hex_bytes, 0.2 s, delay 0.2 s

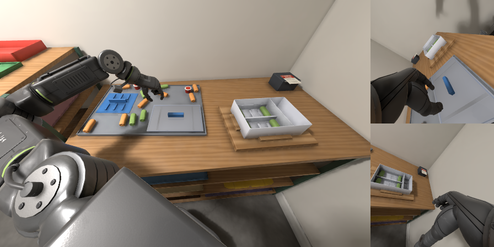R 454 82 42, 0 100 0, 54 0 84, 81, tips 13 -10 103, 18 89 104, 3 90 105, -11 90 102, -24 88 86. L -126 329 435, 8 98 16, -99 10 -14, 19, tips 12 -17 105, 12 -61 105, 5 -36 62, -8 -33 55, -18 -33 50. Base. Head 33 48. Camera 472, 0 75 66, 100 0 0

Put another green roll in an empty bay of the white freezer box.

8008008008008008000008008008008008008008008008008008008008008008007EFA098FE7AF7F47E7C2D800800800800800800800800800800800800800800800800800800800800
